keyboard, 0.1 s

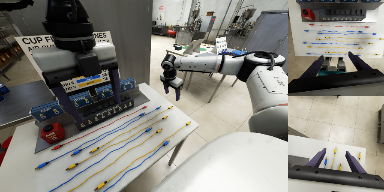R 194 411 515, 28 94 20, 58 0 -81, 83. L -130 206 199, -4 100 0, 73 2 69, 105. Base. Head -34 39. Camera 1384, 0 63 78, 100 0 0

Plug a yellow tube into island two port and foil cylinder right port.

R> x31 L> a6 f13 w1 q4 j1 x29
